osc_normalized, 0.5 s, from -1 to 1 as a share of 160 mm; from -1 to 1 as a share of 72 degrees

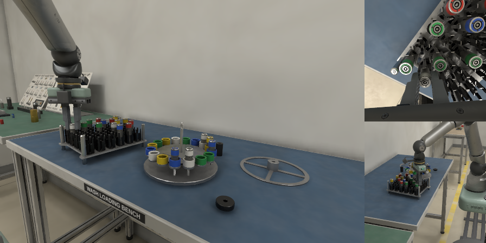R 375 329 91, 0 0 -100, 60 -80 0, 18. Camera 63 -293 243, 82 53 -21, 55 -84 3

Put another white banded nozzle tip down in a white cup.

[0.001, 0.001, 0.171, 0.000, 0.000, 0.000, 1.00]
